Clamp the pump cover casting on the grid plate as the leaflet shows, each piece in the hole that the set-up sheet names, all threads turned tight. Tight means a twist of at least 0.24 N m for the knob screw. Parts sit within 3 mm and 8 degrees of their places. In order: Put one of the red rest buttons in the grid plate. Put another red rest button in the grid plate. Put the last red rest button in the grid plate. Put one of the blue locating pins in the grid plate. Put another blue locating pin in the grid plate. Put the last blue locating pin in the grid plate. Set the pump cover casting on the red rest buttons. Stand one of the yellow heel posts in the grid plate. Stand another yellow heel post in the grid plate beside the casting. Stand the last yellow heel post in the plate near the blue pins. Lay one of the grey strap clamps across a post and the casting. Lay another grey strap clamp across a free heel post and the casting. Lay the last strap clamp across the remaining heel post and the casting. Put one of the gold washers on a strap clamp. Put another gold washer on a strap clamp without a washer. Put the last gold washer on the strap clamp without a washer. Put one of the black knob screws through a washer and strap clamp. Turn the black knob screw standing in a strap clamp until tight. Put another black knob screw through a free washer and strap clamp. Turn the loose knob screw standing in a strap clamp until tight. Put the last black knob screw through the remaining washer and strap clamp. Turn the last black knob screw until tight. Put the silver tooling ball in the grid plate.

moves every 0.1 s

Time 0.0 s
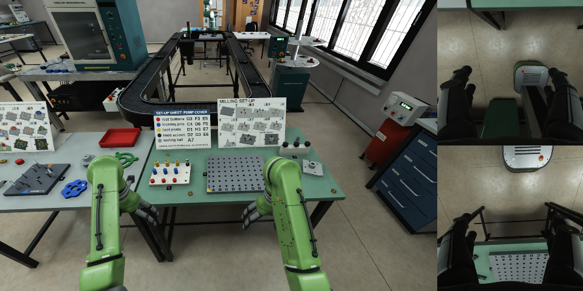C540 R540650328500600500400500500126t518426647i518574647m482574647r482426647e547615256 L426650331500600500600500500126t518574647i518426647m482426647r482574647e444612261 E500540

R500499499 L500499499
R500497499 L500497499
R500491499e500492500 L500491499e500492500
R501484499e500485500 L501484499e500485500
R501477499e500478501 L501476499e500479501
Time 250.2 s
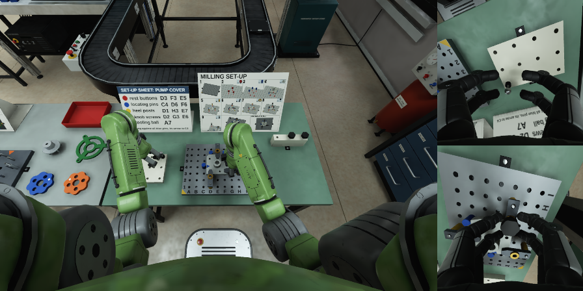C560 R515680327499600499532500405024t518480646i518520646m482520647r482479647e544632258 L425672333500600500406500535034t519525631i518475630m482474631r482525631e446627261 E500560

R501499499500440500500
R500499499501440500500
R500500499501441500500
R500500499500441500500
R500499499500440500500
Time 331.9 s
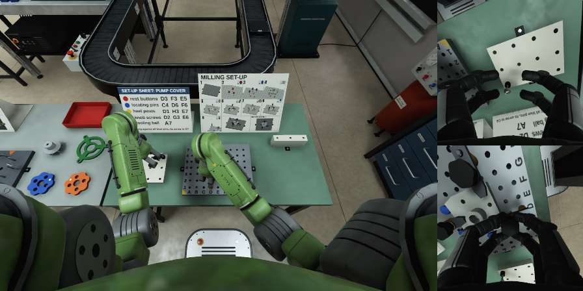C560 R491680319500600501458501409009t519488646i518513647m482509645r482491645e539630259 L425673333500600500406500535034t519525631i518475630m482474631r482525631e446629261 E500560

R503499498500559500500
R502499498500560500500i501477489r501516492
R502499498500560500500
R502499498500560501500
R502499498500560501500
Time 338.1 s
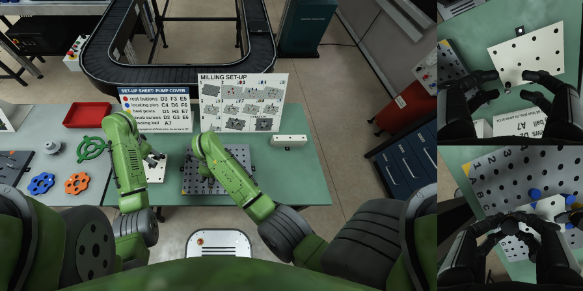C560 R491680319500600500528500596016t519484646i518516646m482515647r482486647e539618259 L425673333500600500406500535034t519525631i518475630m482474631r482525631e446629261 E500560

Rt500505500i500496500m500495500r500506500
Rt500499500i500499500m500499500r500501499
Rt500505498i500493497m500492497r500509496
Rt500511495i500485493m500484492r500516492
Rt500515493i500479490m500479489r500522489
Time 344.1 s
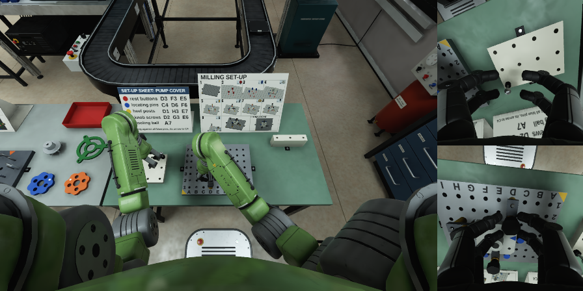C560 R491680319500600500402500478024t518480646i518520646m482521646r482480647e538634260 L425673333500600500406500535034t519525631i518475630m482474631r482525631e446629261 E500560

R501500499500442500500
R501499498500441500500
R501499499500441500500
R501500499500441500500
R501500499500441500500
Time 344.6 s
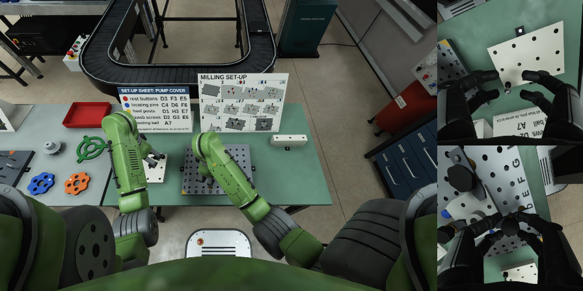C560 R491680319500600500474500403024t518480646i518520646m482521646r482480647e538631260 L425673333500600500406500535034t519525631i518475630m482474631r482525631e446629261 E500560

R501499499500442500500
R500499499500442501500
R500499499500442501500
R501499499501441500500
R501500498500441500500
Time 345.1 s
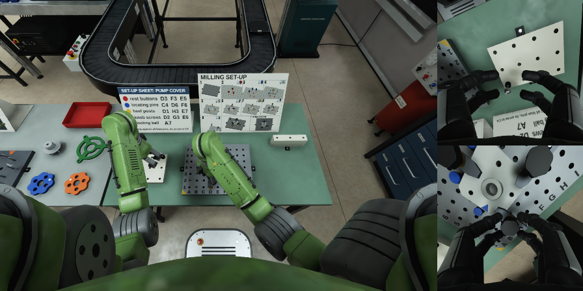C560 R491680319500600500573500431024t518480646i518520646m482521646r482480647e538627259 L425673333500600500406500535034t519525631i518475630m482474631r482525631e446629261 E500560

R501500499500441500500
R501499499500442501500
R501499499500441501500
R501500499500441500500
R501499500500442500500
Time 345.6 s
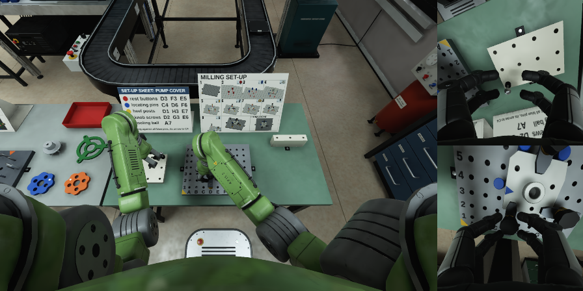C560 R491680319500600500595500532024t518480646i518520646m482521646r482480647e539624259 L425673333500600500406500535034t519525631i518475630m482474631r482525631e446629261 E500560

R500499499500441500500
R500499499500442501500
R501499499500446501500
R501500499500465500500
R501500499
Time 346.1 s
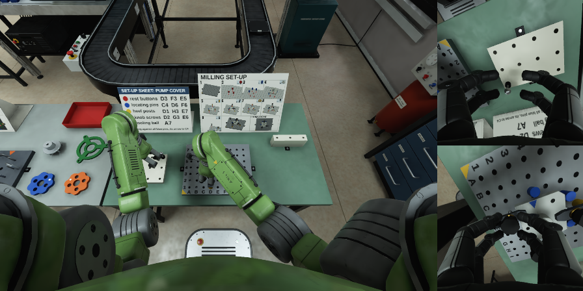C560 R491680319500600499530500596024t518480646i518520646m482521646r482480647e539620259 L425673333500600500406500535034t519525631i518475630m482474631r482525631e446629261 E500560

Re500485499
hold
hold
hold
hold
Re501493499
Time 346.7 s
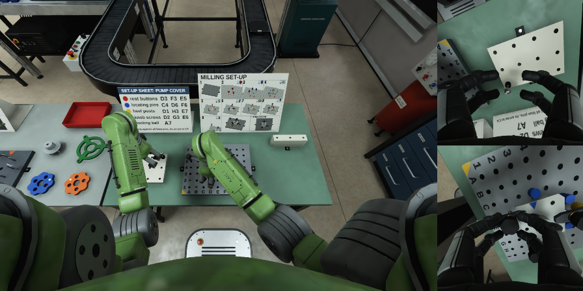C560 R491680319500600500528500596024t518480646i518520646m482521646r482480647e539618259 L425673333500600500406500535034t519525631i518475630m482474631r482525631e446629261 E500560

hold
hold
Rt500504500i500495500m500495500r500506500
hold
Rt500504500
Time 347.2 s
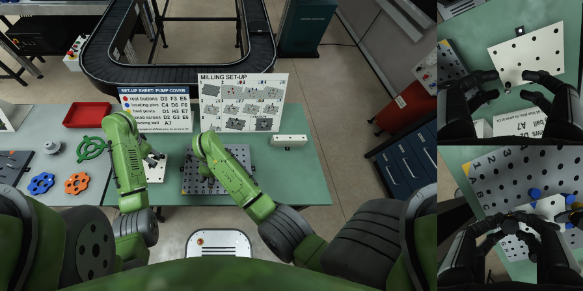C560 R491680319500600500528500596017t518483646i518516647m482517647r482484647e539617259 L425673333500600500406500535034t519525631i518475630m482474631r482525631e446629261 E500560

Rt500504500i500495500m500495500r500506500
Rt500499500i500499500m500495500r500506500
Rt500499500m500495500r500506500
Ri500500499m500495500r500507499
Rm500495500r500507499
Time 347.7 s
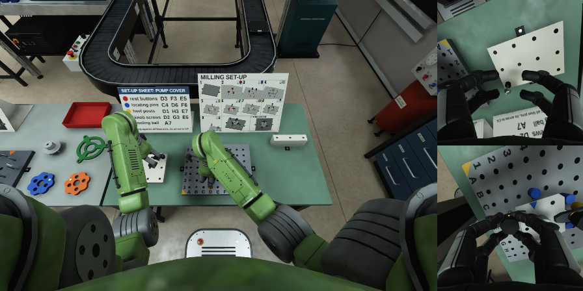C560 R491680319500600500528500596017t518483647i518516647m482512647r482489648e539617259 L425673333500600500406500535034t519525631i518475630m482474631r482525631e446629261 E500560

Rt500502499i500495498m500496498r500506497
Rt500508497i500487496m500489495r500513494
Rt500513495i500480492m500482491r500520490
hold
R500499499500512500500t500509497i500485494m500488494r500514493
R500499499501536500500
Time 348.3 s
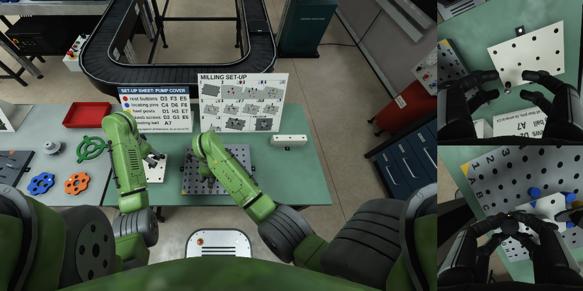C560 R491680319500600499530500595012t519486646i518514646m482508646r482493646e539618259 L425673333500600500406500535034t519525631i518475630m482474631r482525631e446629261 E500560

R500499499501553500500
R500499499500559500500t499510496i500483493m500488494r500515493e500505500
R500499500500559500500t499511495i500481492m500486493r500517492
R500499500500559500500t499513494i500479490m500484492r500519490
R500499500501559500500
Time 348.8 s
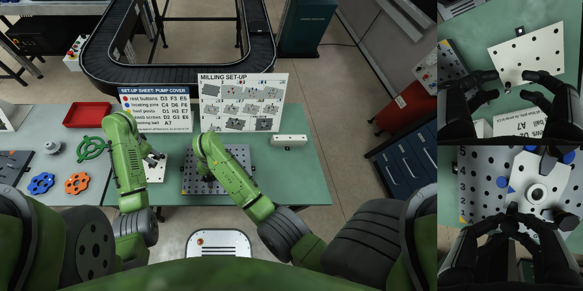C560 R491680319500600499598500518011t519486646i518513646m482507645r482493646e539621259 L425673333500600500406500535034t519525631i518475630m482474631r482525631e446629262 E500560

R501499501501560500500
R501498501500560500500r500518490
R502498501500559500500
R502499501500560499500
R502499501500560499500
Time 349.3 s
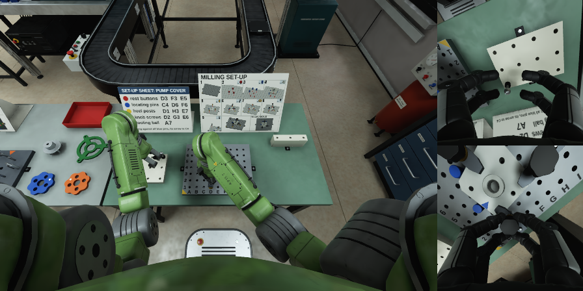C560 R491680319500600500561500421011t519486646i518513646m482507645r482494646e539626259 L425673333500600500406500535034t519525631i518475630m482474631r482525631e446629262 E500560

R503498500500560500500
R503498500501560500500
R503499500500559500500
R504499499500559500500
R504498499500560500500
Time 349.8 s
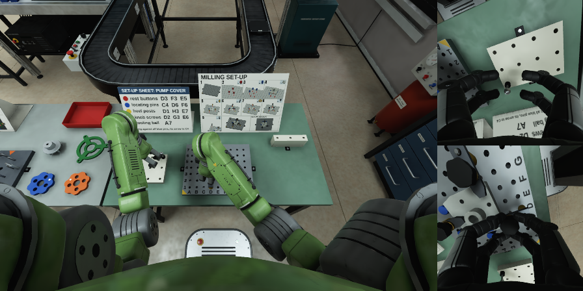C560 R491680319499600500468500405011t519486646i518513646m482507645r482494646e539630259 L425673333500600500406500535034t519525631i518475630m482474631r482525631e446629261 E500560

R504499499500559499500
R503499498500559499500r500517491
R503498498500559500500
R503498498500560500500
R503499497500560500500
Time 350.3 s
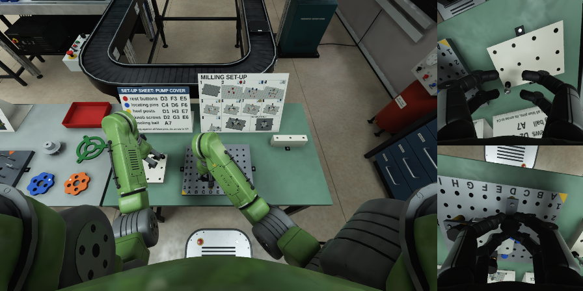C560 R491680319500600500400500496011t519486645i518513646m482507645r482494646e538633259 L425673333500600500406500535034t519525631i518475630m482474631r482525631e446629261 E500560

R502499497500560500500
R502498497500560500500
R502498497500560500500
R501499497500560500500
R501498497500559500500
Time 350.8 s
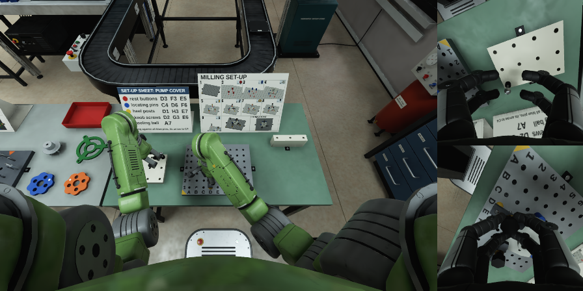C560 R491681319500600500451500587011t519486645i518513646m482507645r482494646e537637260 L425673333500600500406500535034t519525631i518475630m482474631r482525631e446629261 E500560

R500498498500559500500i500478489m500485493r500516492
R500498498500546500500
R500498498500523500500
Rt500511495i500481491m500489495r500513494
Rt500512495i500479490m500487494r500515493
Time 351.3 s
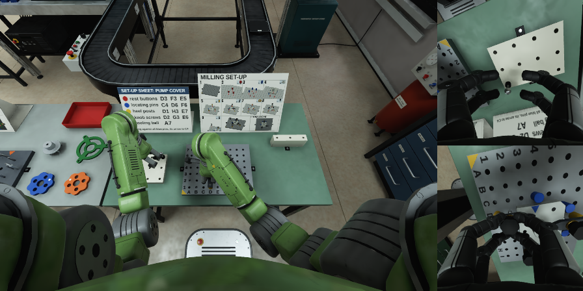C560 R491681319500600500513500599011t519486645i518513646m482507645r482494646e537638260 L425673333500600500406500535034t519525631i518475630m482474631r482525631e446629261 E500560

Rt500513494i500478489m500486493r500516492
R500498499500500500500t500507497i500488495m500493497r500509496
Rt499500500i500499500m500500501r500501500
Rt500499500i500501500m500501500r500499500
Rt500498500i500501500m500502500r500498500
R500498499500498500500t500498499i500502499m500502499r500498499
R499498499500494501500t500497500i500502500m500503500r500497500
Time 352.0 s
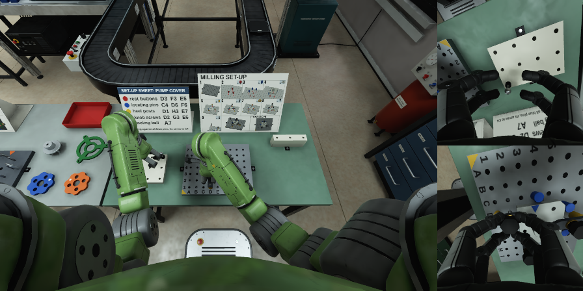C560 R491680319500600500514500599016t519484646i518516646m482509646r482492646e537638261 L425673333500600500406500535034t519525631i518475630m482474631r482525631e446629261 E500560

R499499499500480501500t499495500i500505500m500510500r500489500
R500499499500459500500t499495501m500512501r500486500
R500499498500445500500t499497501i500502501r500486500
R501500498500441500500t500500501m500504501r500494500
R501500499500442500500t500502500r500500501
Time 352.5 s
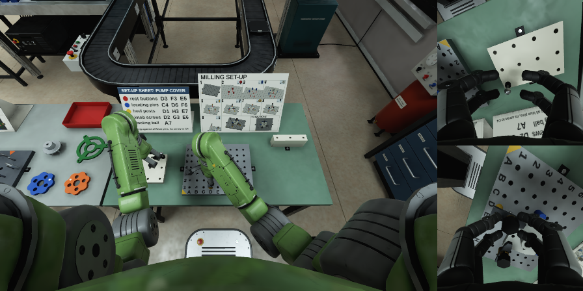C560 R491680319500600500443500582026t518478647i518520647m482521646r482477646e537637261 L425673333500600500406500535034t519525631i518475630m482474631r482525631e446629261 E500560

R501500499500441500500m500499500r500503500
R501500499500441500500t500501500i500500499
R501500499500441500500
R501499499500442500500
R501499499500442500500
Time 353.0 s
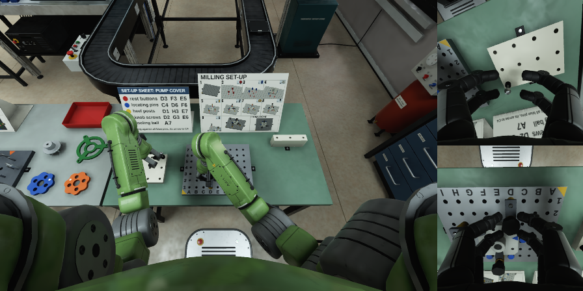C560 R491680319500600500400500498024t518480647i518520646m482520647r482480647e538634260 L425673333500600500406500535034t519525631i518475630m482474631r482525631e446629261 E500560

R501500499500441500500
R500500499500441500500
R500499499500441501500
R501499499500441501500
R501500499500442500500
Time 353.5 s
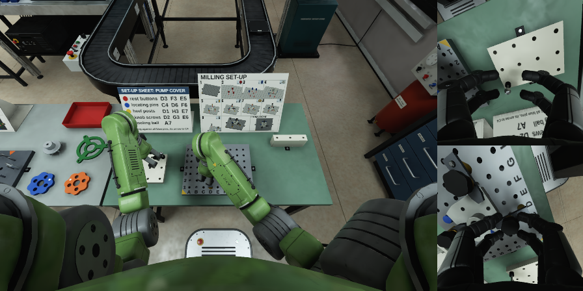C560 R491680319500600500465500406024t518480647i518520646m482520647r482480647e538631259 L425673333500600500406500535034t519525631i518475630m482474631r482525631e446629261 E500560

R501500499501442500500
R501499499501441500500
R501499499500441500500
R500499499500454500500
R501500499500477500500
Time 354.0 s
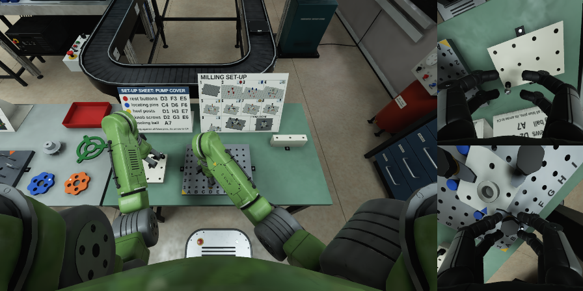C560 R491680319500600500561500421024t518480647i518520646m482520647r482480647e538628259 L425673333500600500406500535034t519525631i518475630m482474631r482525631e446629261 E500560

hold
R501499499
hold
Rt500505500i500496500m500495500r500505500
hold
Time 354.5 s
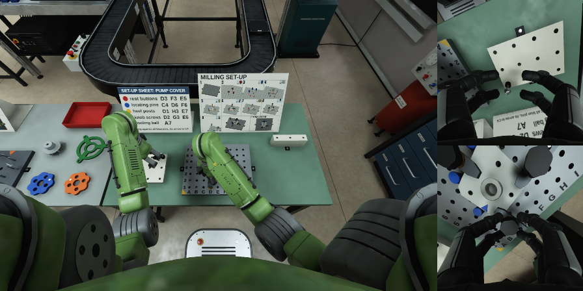C560 R491680319500600500565500424020t518482647i518518646m482518647r482482647e538628259 L425673333500600500406500535034t519525631i518475630m482474631r482525631e446629261 E500560

Rt500505500m500495500r500505500
Rt500505500i500496500m500495500r500505500
Rt500505500i500496500m500495500r500500499
Rt500500499m500499500
Rt500499499i500496500r500499499
Ri500496500m500500499
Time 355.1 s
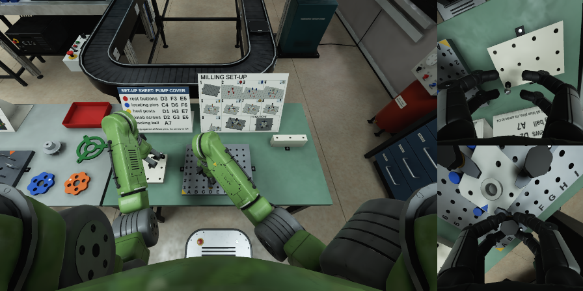C560 R491680319500600500565500424011t518485646i518512646m482515647r482483646e538628259 L425673333500600500406500535034t519525631i518475630m482474631r482525631e446629261 E500560

Ri500496500r500499500
Ri500501500m500499499
Rt500506498i500493497m500491497r500508498
Rt500511496i500486493m500484494r500516494
hold
Rt500508497r500513495
R500499499500512500500
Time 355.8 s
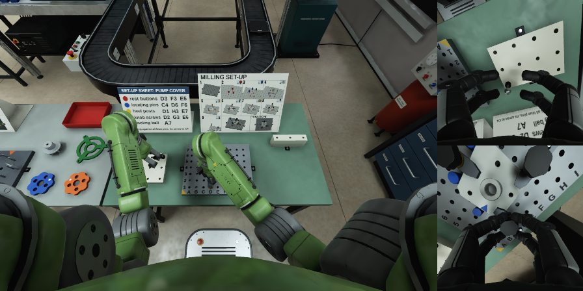C560 R491680319500600500563500423003t519489645i518509645m482512646r482485646e538628259 L425673333500600500406500535034t519525631i518475630m482474631r482525631e446629261 E500560

R500499499500534500500
R500499500500551500500
R500499500501556500500i500487495m500485494r500513495
R501499500501557500500t499508496i500485493m500483492r500515493
R501499500500557500500t499509495i500483491m500481491r500517492
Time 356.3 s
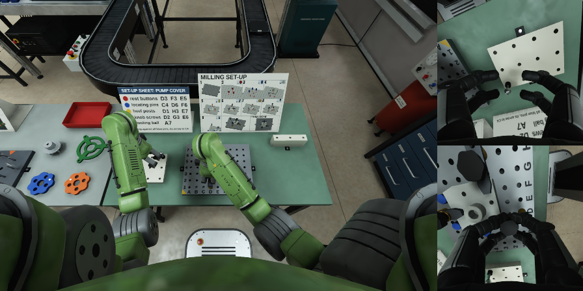C560 R491680319500600500486500401002t519489645i518508645m482512646r482486645e538631259 L425673333500600500406500535034t519525631i518475630m482474631r482525631e446629262 E500560

R501499501500557500500t499510495i500483491m500480491r500518492
R501499501500557500500
R502498500500558500500
R502498500500557500500
R502499500500557499500
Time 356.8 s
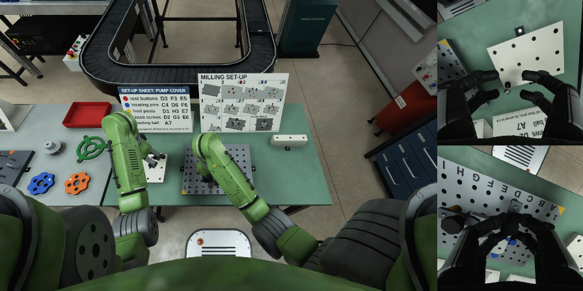C560 R491681319500600500404500473002t519490645i518508645m482512646r482487645e538634260 L425673333500600500406500535034t519525631i518475630m482474631r482525631e446629261 E500560

R502499500500557499500
R502499500501557500500
R502499500501558500500
R502498500500545500500
R502498499500524500500
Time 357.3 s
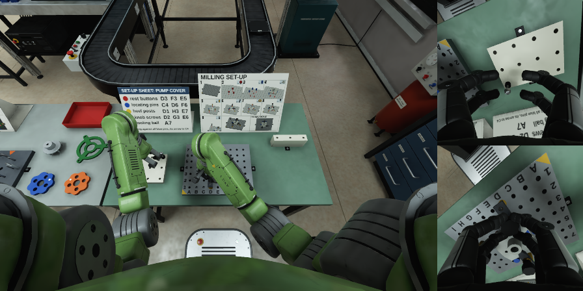C560 R491681319500600500417500555001t519489645i518507645m482512646r482489645e537637260 L425673333500600500406500535034t519525631i518475630m482474631r482525631e446629261 E500560

Ri500485492r500514493
hold
hold
R503498499500526500500
R503498499500546500500
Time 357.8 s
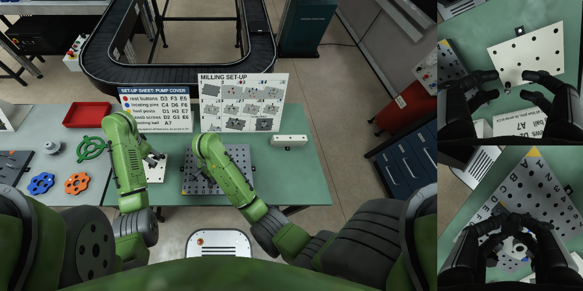C560 R491681319500600500435500576001t518489645i518507645m482512646r482489644e538637260 L425673333500600500406500535034t519525631i518475630m482474631r482525631e446629261 E500560

R502498499500537499500
hold
R503498499
hold
Li500500501
Rt500511495i500486493m500480490r500513494 Lt500506506i500494506m500495506r500506506
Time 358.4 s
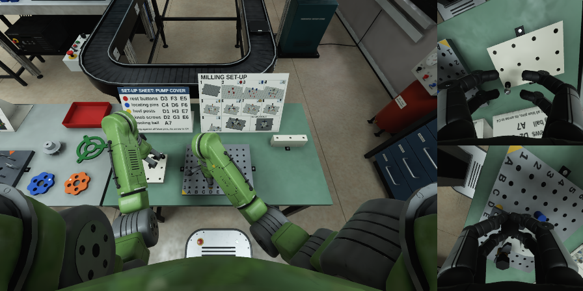C560 R491681319500600500451500587001t518489645i518506645m482512646r482489644e537638260 L425673333500600500406500535034t519525631i518475631m482474631r482525631e446629261 E500560

Lt500518513i500479515m500480515r500521515
Lt500534516i500462516m500463516r500538516
Lt499541510i500459510m500459510r500541510
Rt499510496i500485492m500481491r500514493 Lm500471502
Lt500517499i500486499m500486499r500514499
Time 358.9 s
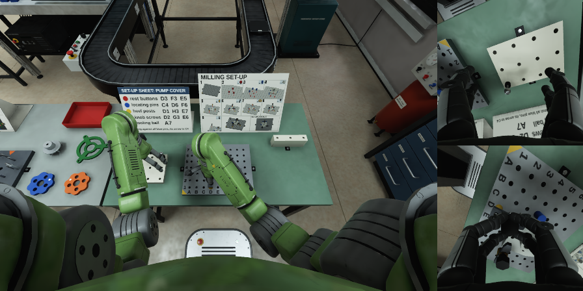C560 R491681319500600500451500587000t519490645i518506645m482512646r482489644e537638260 L425673333500600500406500535122t518568648i518430648m482430648r482570648e446629261 E500560

hold
Lt500502499
Lt500497500i500503500m500502500r500498500
Rt499504497i500493495m500488494r500507496 L502499502501498500500t500491500i500508500m500508500r500492500
Rt499493500i500508500m500502499r500495500 L503499505503497499500t500488500i500511500m500511500r500489500
Rt500486502i500518502m500512501r500487502 L504499506504496499500t500490499i500510499m500510499r500490499
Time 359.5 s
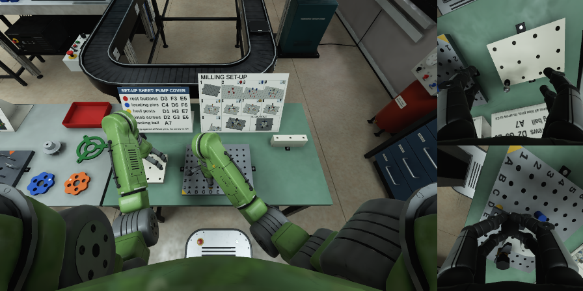C560 R491681319500600499451500587002t519489644i518507644m482513645r482489644e537638260 L426673334501600502405500533116t519566647i518434647m482434647r482566647e446630261 E500560

Rt500485502i500520502m500513501r500484502 L504499505504496499500t500492499i500510499m500510499r500490499
Ri500522503m500513502r500485503 L504499505504497499500t500494500i500511500m500511500r500489500
Rt500497500i500511501m500506500r500494501 L504499506503497499500t500495500i500512500m500512500r500488500
R501499500i500502500m500501500 L503499506503496499500t500495500i500512500m500512500r500488500
R500496499i500498500r500502500 L503499506504496499500t500493500i500512500m500512500r500488500
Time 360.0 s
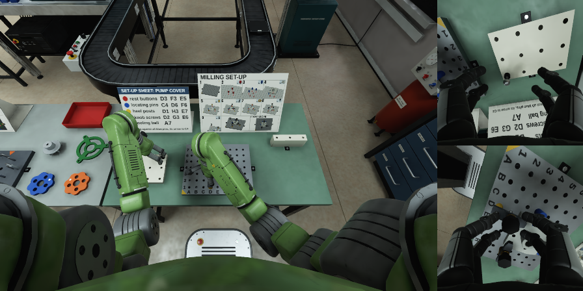C560 R491680319500600500454501589037t519475646i518527646m482526646r482474647e537638261 L427673339503600509403500525086t519554647i518452647m482452647r482548647e445631262 E500560

R500485499 L503500507505496499500t500493500i500512500m500512500r500488500
R504473499i500498500r500501500 L505501508506495499500t500492500i500512500m500512500r500488500
R519466502 L505501510506494499500t500491500i500512500m500512500r500488500
R537466505500498500500 L506501511507493499500t500491500i500512500m500512500r500488500
R552480508500497500500 L506502512507493499500t500491500i500512500m500512500r500488500
